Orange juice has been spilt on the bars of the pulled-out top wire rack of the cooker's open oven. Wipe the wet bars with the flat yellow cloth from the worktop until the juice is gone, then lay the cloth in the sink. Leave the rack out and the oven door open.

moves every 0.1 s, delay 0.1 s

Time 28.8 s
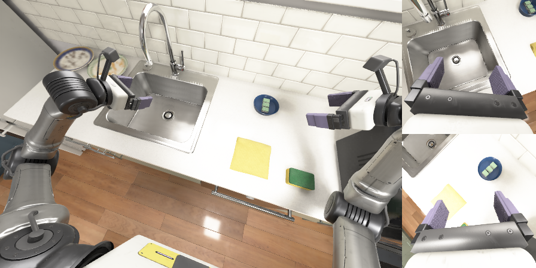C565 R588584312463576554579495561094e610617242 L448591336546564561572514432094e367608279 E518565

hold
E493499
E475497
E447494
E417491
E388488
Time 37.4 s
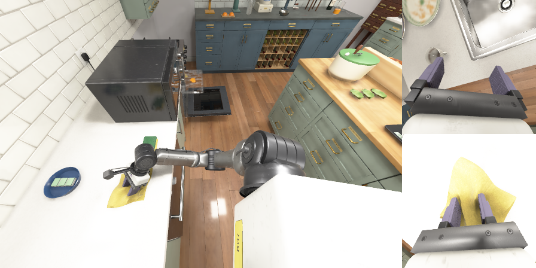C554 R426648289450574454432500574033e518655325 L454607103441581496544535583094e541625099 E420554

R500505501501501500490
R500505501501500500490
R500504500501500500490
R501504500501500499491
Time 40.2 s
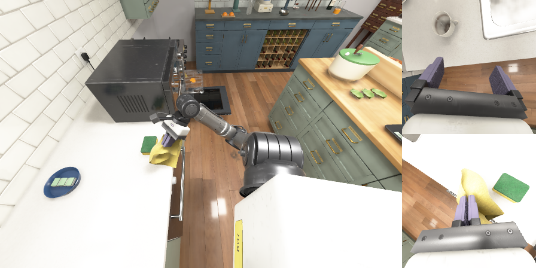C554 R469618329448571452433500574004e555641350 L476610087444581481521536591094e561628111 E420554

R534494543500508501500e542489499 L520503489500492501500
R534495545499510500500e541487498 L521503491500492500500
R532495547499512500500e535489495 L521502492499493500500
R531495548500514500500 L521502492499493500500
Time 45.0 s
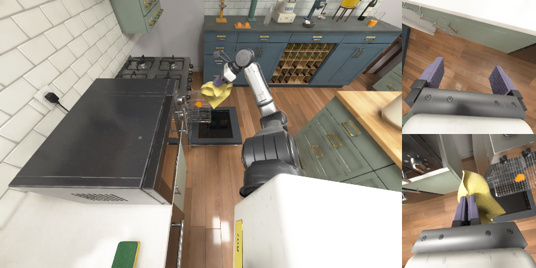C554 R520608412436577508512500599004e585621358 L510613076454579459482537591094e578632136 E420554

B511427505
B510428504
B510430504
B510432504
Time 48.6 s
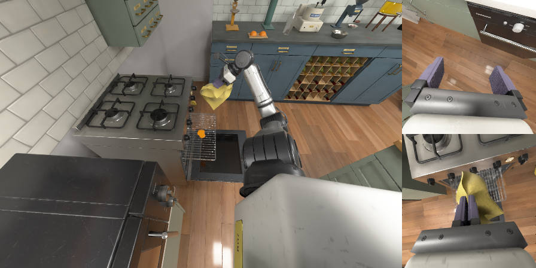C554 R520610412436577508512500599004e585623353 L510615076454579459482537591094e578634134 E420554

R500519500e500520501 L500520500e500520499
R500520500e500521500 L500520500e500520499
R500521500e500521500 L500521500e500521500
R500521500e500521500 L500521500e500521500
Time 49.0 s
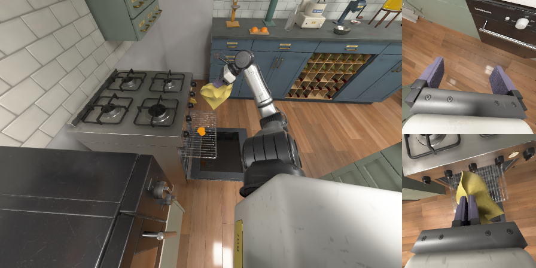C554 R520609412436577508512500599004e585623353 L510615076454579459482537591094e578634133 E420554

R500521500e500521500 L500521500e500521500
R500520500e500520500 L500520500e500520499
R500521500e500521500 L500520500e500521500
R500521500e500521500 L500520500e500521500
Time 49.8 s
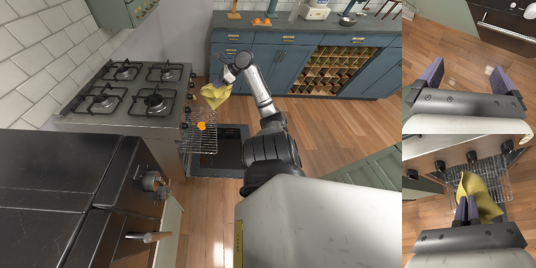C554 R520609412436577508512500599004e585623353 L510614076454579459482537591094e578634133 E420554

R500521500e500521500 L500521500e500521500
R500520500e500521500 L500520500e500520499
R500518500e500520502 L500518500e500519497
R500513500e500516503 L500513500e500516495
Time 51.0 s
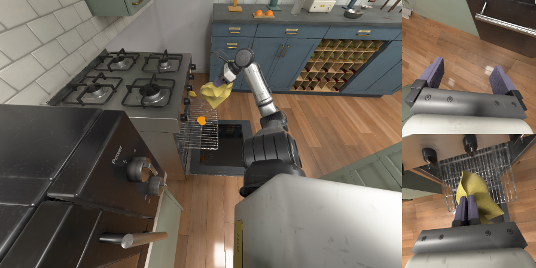C554 R519608412435576506510500600004e585622354 L510613076454579459482537591094e578632132 E420554

R491512501500490508500
R485517501500492512500
R482522502500497515500
R481522503501505515500
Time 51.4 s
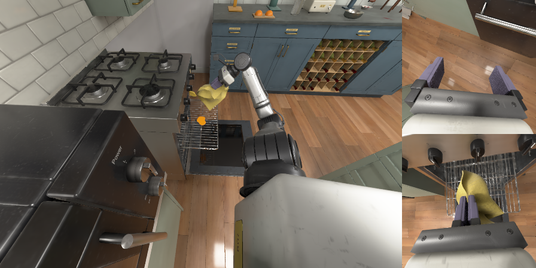C554 R515613412425566498498500600004e581628351 L510613076454579459482537591094e578632132 E420554

R483520503501512513500
R485518503501516510500
R488516504501518508500
R489515504501519506500
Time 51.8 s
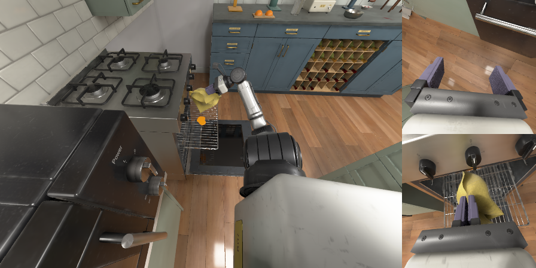C554 R508622414416552513515500599004e576640342 L510613076454579459482537591094e578632132 E420554

R490515503502519505500
R489517503502518505500
R489518503502519504500
R488523504501519502500
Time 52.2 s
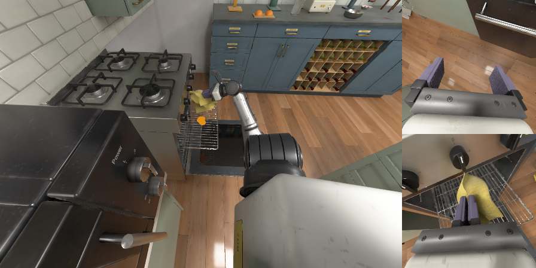C554 R503629415419545537541500591004e570649332 L510613076454579459482537591094e578632132 E420554

R488530506500519500500
R488543509497515496500
R490555510493511491500e469513489
R495556511490505487500e474506499
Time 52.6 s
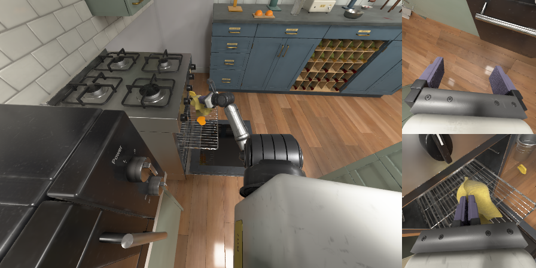C554 R498644418431549554562500579004e559656325 L510613076454579459482537591094e578632132 E420554

R498553510488500485500
R502552511488499485500
R504554511489500486500
R503551508492500490500
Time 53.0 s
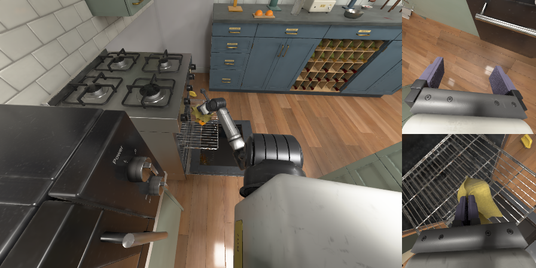C554 R497667423444570545563500578004e555655330 L510613076454579459482537591094e578632132 E420554

R502544506495498494500e498497508
R502534504498496497500e502497507
R502523504500493499500
R494513504500491500500
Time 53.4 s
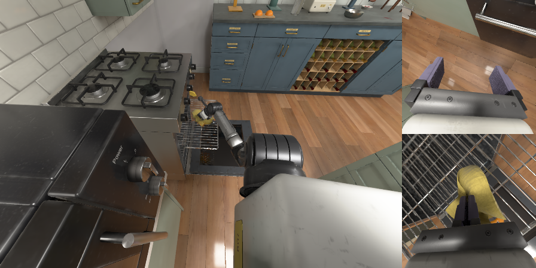C554 R498684425448577538560500580004e554653333 L510613076454579459482537591094e578632132 E420554

R484506503501489501500
R475500498502487502500
R475499491502485503500
R489499480501487504500
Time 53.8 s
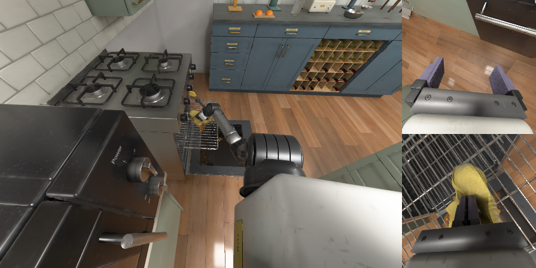C554 R491686425441575530545499589004e552651337 L510613076454579459482537591094e578632132 E420554

R507500473501492505500
R525501478502501504500
R535501490501509503500
R535500507500515502500
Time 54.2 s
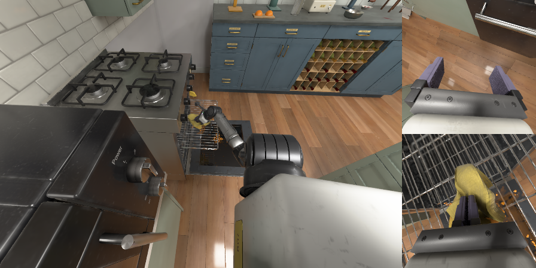C554 R496686417435571528539499592004e559655328 L510613076454579459482537591094e578632132 E420554

R529499520500518500500
R519500530499520498500
R509500534498520497500
R498500537498519497500
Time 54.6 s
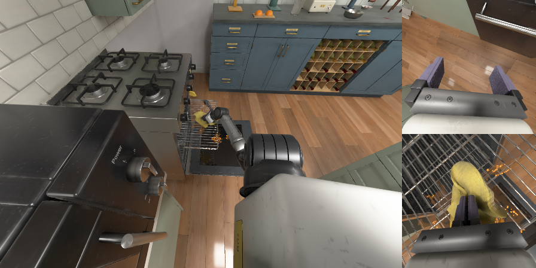C554 R506686425445571543562501579004e556655329 L510613076454579459482537591094e578632132 E420554

R489500538497517496500e470489527
R479501535496513495500e463486530
R471500529496508495500e455485528
R464500516496499496500e461486523
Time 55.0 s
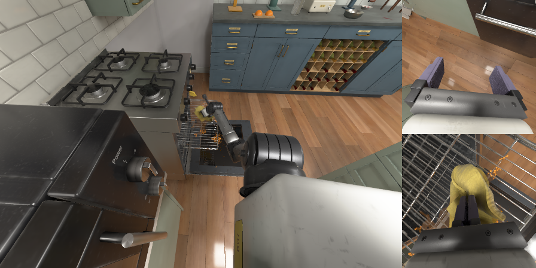C554 R501686440459577550577500564004e541650340 L510613076454579459482537591094e578632132 E420554

R461500504496491496500
R467501493497485497500
R474501486497482498500
R481501481498481498500
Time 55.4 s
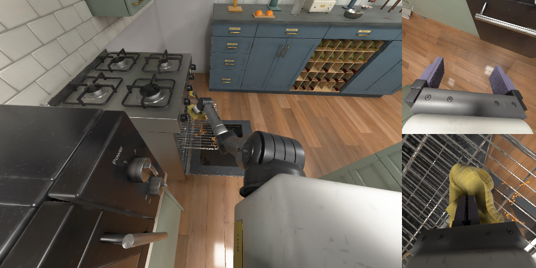C554 R486686441457581540567500574004e533645346 L510613076454579459482537591094e578632132 E420554

R484501479499481499500
R488502478499481499500
R490501478499480499500
R493501478499480500500e513500502
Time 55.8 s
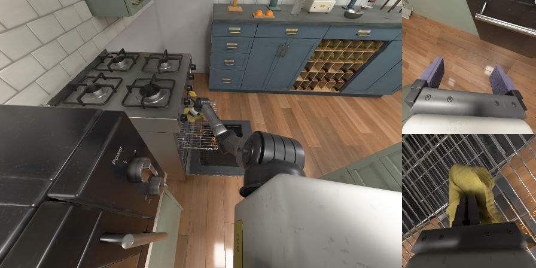C554 R480686433449582526545499589004e535646345 L510613076454579459482537591094e578632132 E420554

R495501477499481500500e515500501
R498501473500481500500
R501501470500481501500
R506501465500483503500
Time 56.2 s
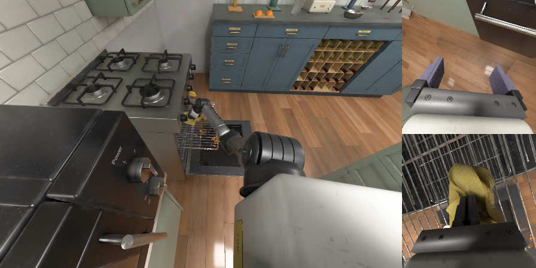C554 R478686423444582511518499598004e541647344 L510613076454579459482537591094e578632132 E420554

R512500463500488505500
R520500466500498506500
R525500473500507507500
R527500483500514508500
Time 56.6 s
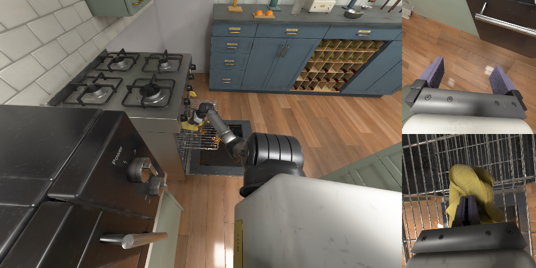C554 R484686409438578505507499600004e551654331 L510613076454579459482537591094e578632132 E420554

R525499492501516507500
R516499498501511504500
R506500500
R501500502500501500500
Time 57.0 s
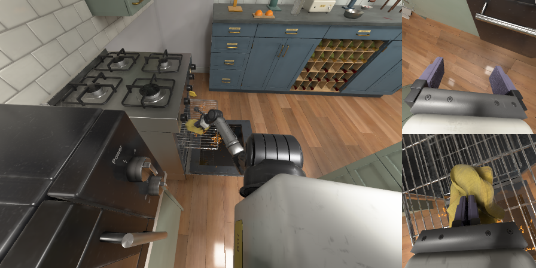C554 R492686405433573517524500597004e555658322 L510613076454579459482537591094e578632132 E420554

R500500501
R502500501500501500500
R510500503501507502500
R519500507501514505500
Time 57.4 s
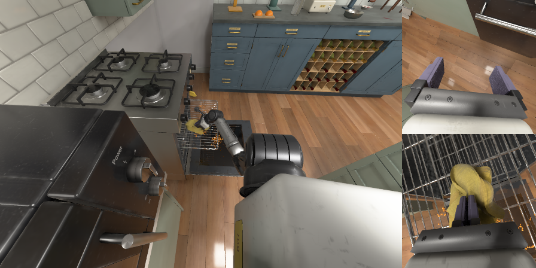C554 R493686406434572518526500597004e555658321 L510613076454579459482537591094e578632132 E420554

R524500512502518506500
R524500518503519506500
R522499527503518505500
R520497533503516504500
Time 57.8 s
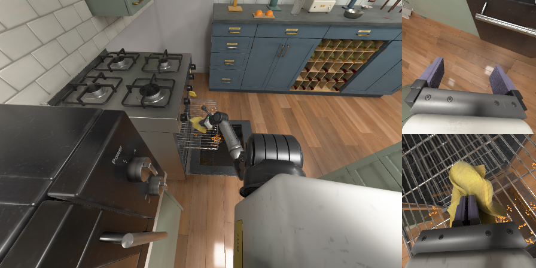C554 R503686412435566537550500587004e554660316 L510613076454579459482537591094e578632132 E420554

R514482527501511502500
R509465515499506498500
R505448505496501494500e511491520
R505440500493498490500
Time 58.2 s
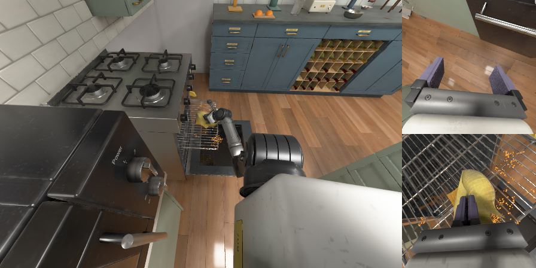C554 R508676421440566546561500579004e554658322 L510613076454579459482537591094e578632132 E420554

R508435498491499488500
R513435496491501489500
R522440491494501492500
R532445485498499497500e522485515
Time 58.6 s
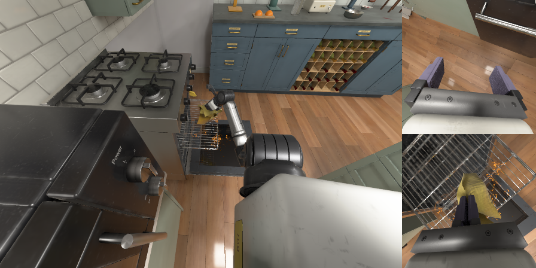C554 R513649419451579538561500579004e560651335 L510613076454579459482537591094e578632132 E420554

R541451481502501503500
R546456480505504507500
R543463481507507509500
R537469484508508509500
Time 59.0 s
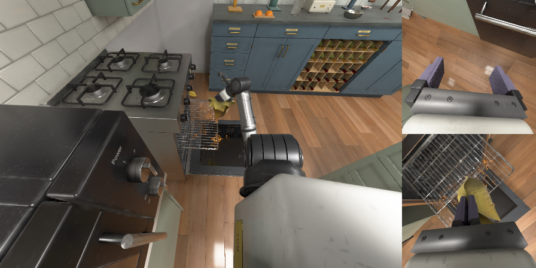C554 R530629412449574543564500577004e567650332 L510613076454579459482537591094e578632132 E420554

R526479489506506507500
R516488494504504504500
R507495498502502502500
hold
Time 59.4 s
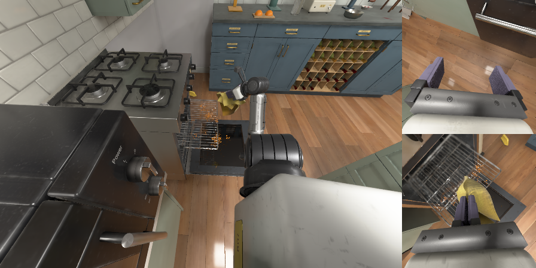C554 R540621408447566553570499571004e568651329 L510613076454579459482537591094e578632132 E420554

hold
hold
hold
hold
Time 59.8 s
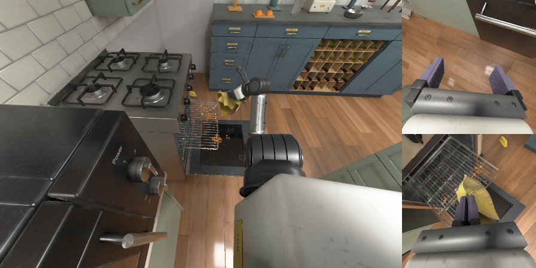C554 R540621408446566553570500571004e568651329 L510613076454579459482537591094e578632132 E420554

hold
hold
hold
hold
